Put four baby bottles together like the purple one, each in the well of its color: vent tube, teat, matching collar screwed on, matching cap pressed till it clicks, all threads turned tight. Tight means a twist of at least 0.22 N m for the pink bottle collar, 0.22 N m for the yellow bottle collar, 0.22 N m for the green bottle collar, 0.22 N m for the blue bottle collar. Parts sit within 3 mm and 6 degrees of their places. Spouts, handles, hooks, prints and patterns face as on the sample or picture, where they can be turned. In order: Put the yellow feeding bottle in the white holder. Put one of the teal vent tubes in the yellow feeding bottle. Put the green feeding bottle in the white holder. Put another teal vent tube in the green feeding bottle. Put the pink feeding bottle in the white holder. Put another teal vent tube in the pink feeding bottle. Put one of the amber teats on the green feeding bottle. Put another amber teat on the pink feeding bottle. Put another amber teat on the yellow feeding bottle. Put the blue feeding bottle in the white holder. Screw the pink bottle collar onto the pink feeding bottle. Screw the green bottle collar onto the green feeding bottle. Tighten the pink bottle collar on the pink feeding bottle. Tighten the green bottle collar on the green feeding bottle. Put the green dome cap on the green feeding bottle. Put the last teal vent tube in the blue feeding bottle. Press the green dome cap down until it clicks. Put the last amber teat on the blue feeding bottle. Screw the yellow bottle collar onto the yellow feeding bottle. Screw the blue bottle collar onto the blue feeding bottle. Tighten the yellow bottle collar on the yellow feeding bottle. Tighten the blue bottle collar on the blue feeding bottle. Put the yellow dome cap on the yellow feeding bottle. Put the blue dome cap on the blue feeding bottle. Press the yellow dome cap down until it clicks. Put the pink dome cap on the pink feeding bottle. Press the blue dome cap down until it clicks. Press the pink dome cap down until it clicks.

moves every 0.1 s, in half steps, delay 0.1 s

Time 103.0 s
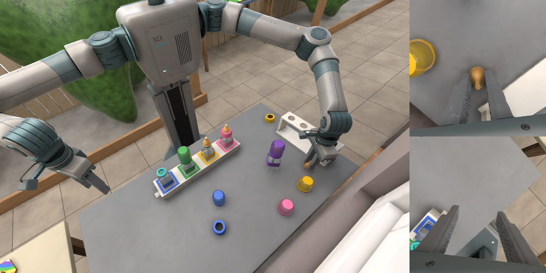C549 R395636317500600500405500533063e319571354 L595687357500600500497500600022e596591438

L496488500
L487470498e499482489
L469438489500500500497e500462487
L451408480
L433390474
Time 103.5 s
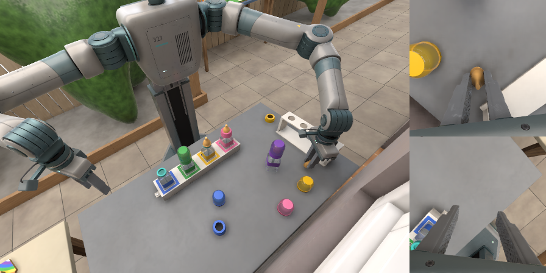C549 R395636317500600500405500533063e319571354 L592681356500600500496500600021e596588438

L423380470
L419378470
L419376470e482438462
L418376473e480434461
L416376474e475436457
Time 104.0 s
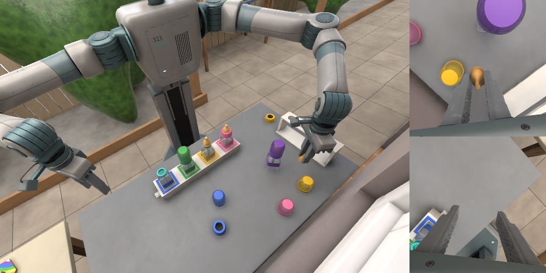C549 R395636317500600500405500533063e319571354 L577658350500600500496500600020e595577433

L409386473e470442455
L402400472e463450447
L388432470e454466438
L375460468e447478433
L364488467e440492428
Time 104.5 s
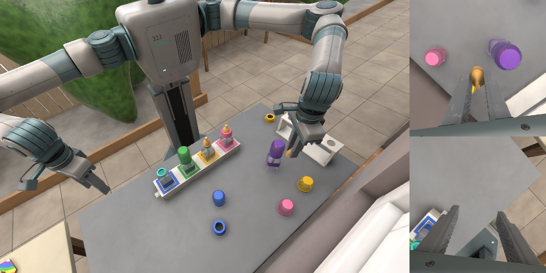C549 R395636317500600500405500533063e319571354 L558639344500600500496500600020e589565424

L358502470e433498424
L354510475
L353514477
L350516481
L349516484
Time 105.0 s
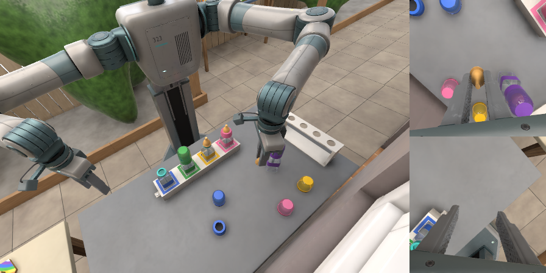C549 R395636317500600500405500533063e319571354 L530640337500600501496499600020e577564410

L350516488e416514433
L350516493e413510437
L350516497e407508438
L350516501e404512442
L352516505e402516445
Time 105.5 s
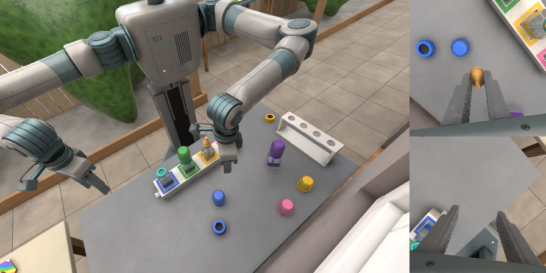C549 R395636317500600500405500533063e319571354 L500644334500600500496500600020e561566397

L352514510e399516449
L351514512e397514454
L349516518e392512457
L351516521
L350514524
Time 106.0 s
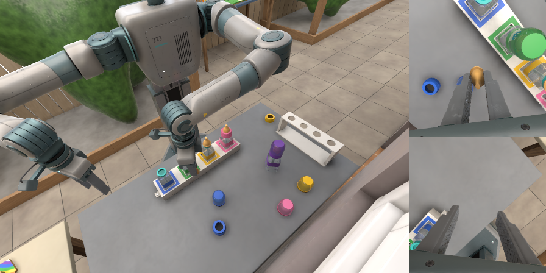C549 R395636317500600500405500533063e319572354 L471647336500600501496499600020e541569387

L356514527
L364514528
L388510527
L416508521
L451504514
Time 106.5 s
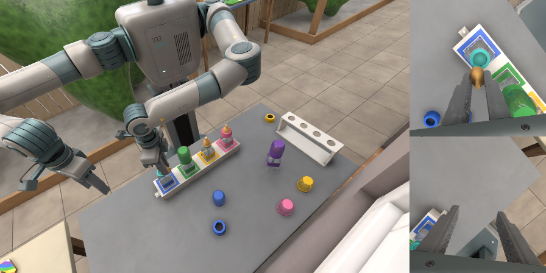C549 R395636317500600500405500533063e319571354 L444650340500600501496499600020e520572381

hold
L491498505
hold
hold
hold
L500508504
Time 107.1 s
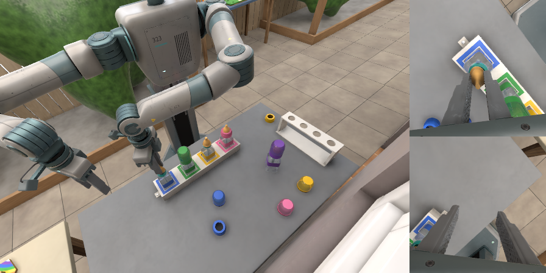C549 R395636317500600500405500533063e319571354 L440651341500600500496500600020e515572380

L500518504
L500522504
L500518504
L500512504
L500506504498500501525
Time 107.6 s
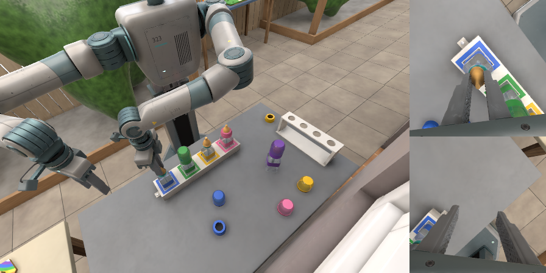C549 R395636317500600500405500533063e319571354 L439654341500600500496500600020e514574380

hold
R504498503500498500500 L502498504e497496499
R515504499500490500500 L505484504500498500500e503486501
R532512497500480500500 L511464508
R562526490500460500500 L523438518500492500500
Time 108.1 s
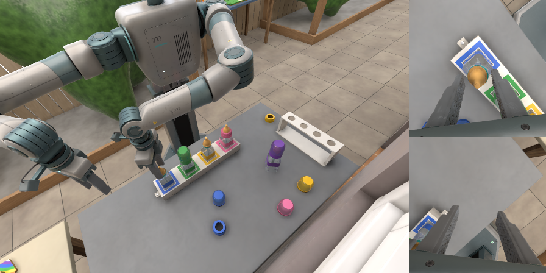C549 R396637317500600500405500530063e319572354 L440653341500600500495500600045e515574380

R589538485500440500500 L540420529500488500500
R612548480500424500500e588518418 L564422545500480500500
R624554478500416500505 L586436561500474500500
R629554476497414499500 L604458574502468499500e612466530
R629556476499412498500 L613472583502466499500e621472538
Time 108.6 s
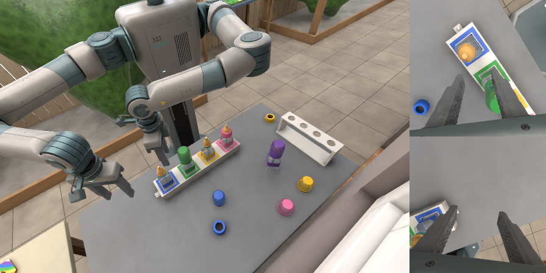C549 R415645313500600501401500487068e333574341 L450641348500600499484501599045e526566382

R629556476499412498500 L618486588502464499500e622480545
R629558476499410498500 L621494590502464499522e627488553
R631556475499410498500 L621500590502462499500e626492561
R632558476499410498500 L623502589503462501500
R630558477497412499500 L621506590503462501500
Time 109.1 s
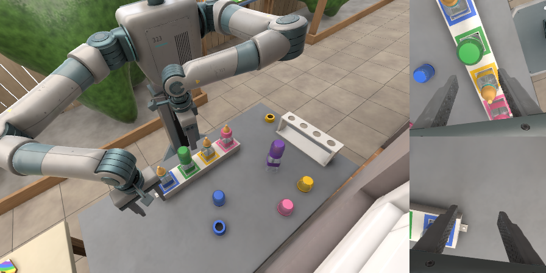C549 R440657308500600501426500433068e356580327 L473638365500600499461501592067e550561392

R631556475497412499500 L623506589502462499500
R631556475499412498500 L621508590502462499500
R629556476499410498500e633528478 L621508590502462499500
R629558476499410498500e637526485 L621508590502462499500
R629556476498412496500 L620510588502462499500
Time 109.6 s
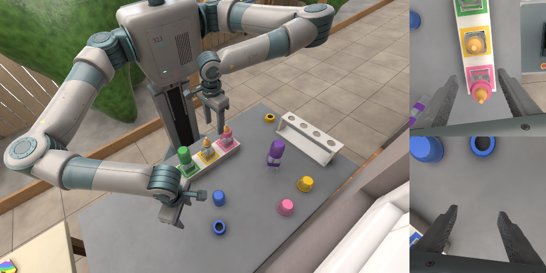C549 R466669303499600501478501402068e382587320 L497640382500600499438500579067e574561408

R627554475498414496500 L618518588502462499500
R620552476499418498500 L615530587502464499500
R598542481497432499500 L612544581500466500500
R572530487497450499500 L609558579500466500500
R542516494497470499500 L606566578502466499500e568546636
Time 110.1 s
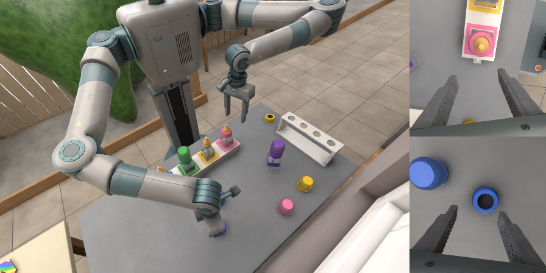C549 R489679298499600501532501405068e408592320 L520645398500600499421500561067e594565432

Re525510505 L603570577502466499500e559544640
R506502499499494498500 L601572578502468499500e550542643
L602572575500468500500e543540651
R500498500 L602574575499468498500
L603574577499468498500
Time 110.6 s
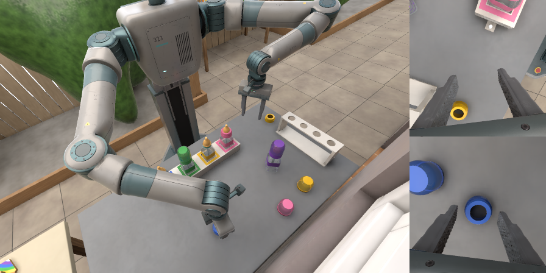C549 R493681297500600500541500409068e413594320 L541660413499600500409499542067e606574460

L603574577501468497500
L602572575502468499500
L601570574502468499500
L595566570500470500500
L580554558499474498500
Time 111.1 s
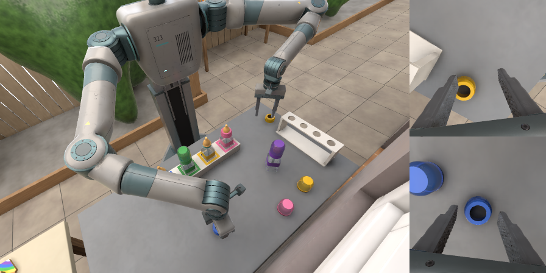C549 R493681297500600500541500409068e414594321 L561674427499600500402499521067e609580490

L559540544499482498500
L534524525
L515510512499494498500
L503502505
hold
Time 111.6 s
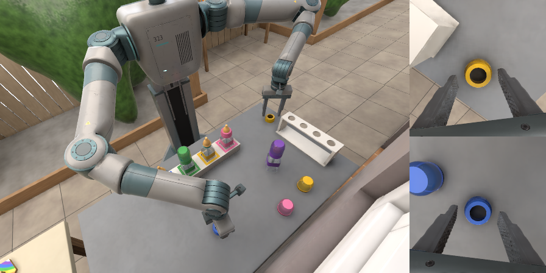C549 R493681297500600500541500409068e414594321 L571681434499600500401499511067e608581504

hold
hold
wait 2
R495498498 L495498498
hold
hold
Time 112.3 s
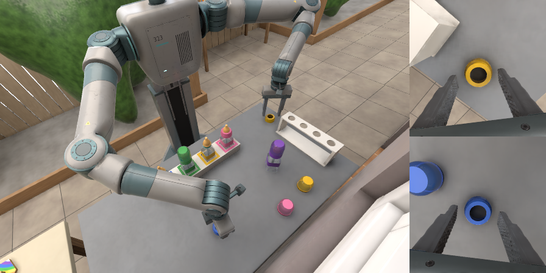C549 R493681297500600500541500409068e414594321 L570681434500600500401500510067e607581504

R496498500
hold
hold
R496530502 L497528499e501506477
R498558501 L497554499
R496560502 L497556499
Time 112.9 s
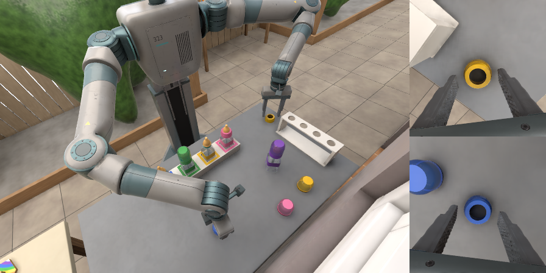C549 R493683297500600500541500409068e413594321 L570683434500600500401500510067e608582504

R498540501500500500479 L498536501500500500479
R498514501
hold
hold
R496500502500498500500 L497498499
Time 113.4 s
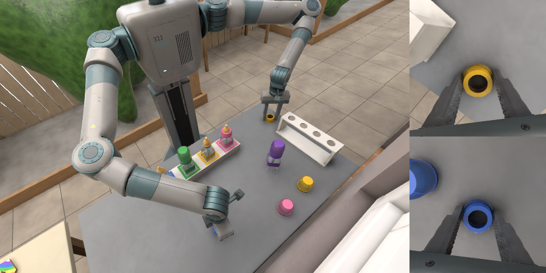C549 R493689297500600500541500409051e415598322 L570689434500600500401500510050e608584501

R490486507500488500495 L493488495502496499495
R481468515500474500500 L483474489502492499500
R460440532500446500500 L462450475500482500500
R438418550500418500500 L439428462500472500500
R421404564502394499500 L421414448500462500500
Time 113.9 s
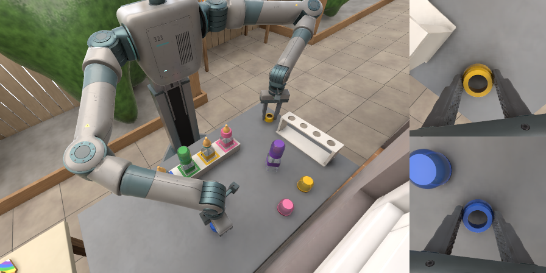C549 R490684300500600500556500417051e411596321 L567685432500600500400500504050e608583499

R411400571502382499500 L410408441500456500500
R408398575503376501500 L404406437500452500500e499486381
R409398577501372502500e406430497 L403408435500450500500e497476373
R407398578501372502500 L403406435500450500500
R408398579501370502500 L403408435501450502500
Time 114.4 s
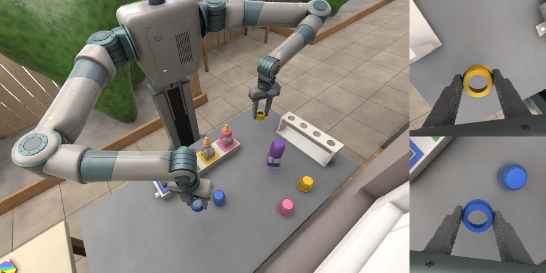C549 R473665313501600499599499483051e391584318 L550667420500600500404500474050e609581481

R406398578504370503500 L403406435501450502500
R408400579504370503500 L401406436501450502500
R407410578501372502500 L403408435500452500500
R407426578501372502500 L403414435500452500500
R409452577501372502500e421472525 L402428434500450500500e442456368
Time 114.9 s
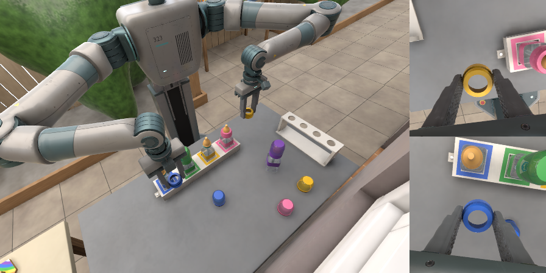C549 R455646328501600499576500565051e372572321 L531649406500600500418500443050e604574453

R413478575501376502500 L402444434500450500500e435462371
R428494565501396502500 L401464434500450500500e432472378
R445502551503422501500 L402480434498450501500
R466502531501452502500 L401492434498448501500
L402498434498448501500
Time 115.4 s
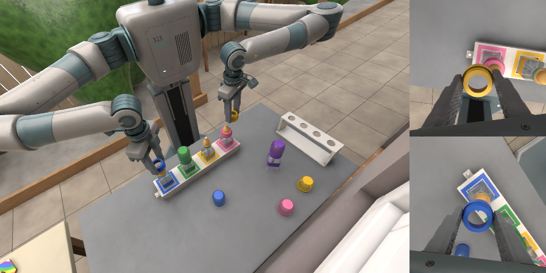C549 R440642340500600500514500599051e358569326 L512640393501600501441501419050e591567427

R495498507500490500500 L402502434498448501500
L403506435498450501500
L404508437498452501500
L409508442498454501500
L425506451498462501500
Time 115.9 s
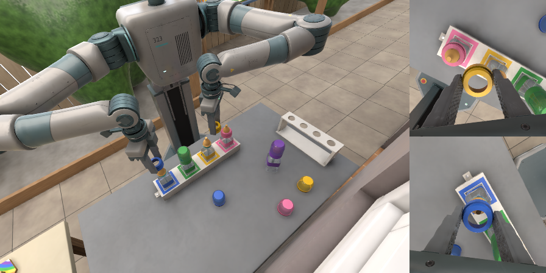C549 R439642341500600500507500600051e356570327 L493641379501600501472501404050e575568408

R502498504 L446504465498470501500
L469502480
hold
hold
hold
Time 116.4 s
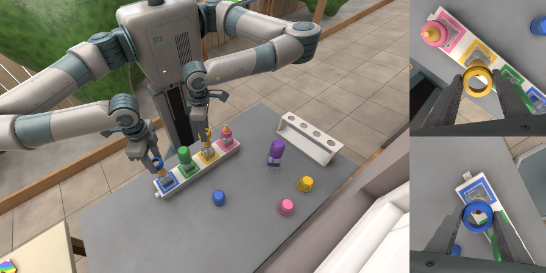C549 R439642341500600500507500600051e356570326 L484642373500600500488500401050e565569400

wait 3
R502498504 L502498504
R503498505 L503498505
hold
hold
L502498504
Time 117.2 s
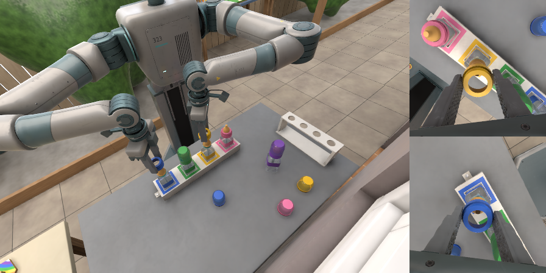C549 R439642341500600500507500600051e356570326 L484642373500600500488500401050e565570400

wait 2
R502520504 L504522503
R502542504 L506546503
R502560504 L505564504
R503564501 L504568503
R501558502 L501558502
